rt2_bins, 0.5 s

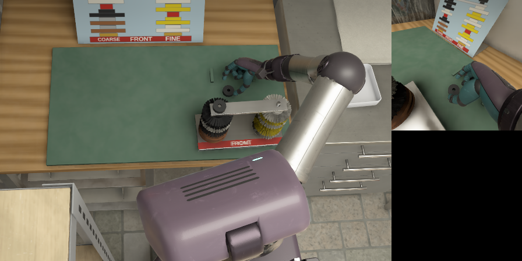R 558 -75 65, -21 45 -87, 91 41 0, 30, tips 15 16 125, 15 78 126, 7 43 74, -10 40 66, -22 39 59. Base. Camera -134 249 1411, 37 -13 -92, -15 -99 8

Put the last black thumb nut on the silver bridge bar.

0 128 128 105 128 128 128 175 128 128 128 128 128 128 128 128 128 128 128 128 128 128 128 128 128 128
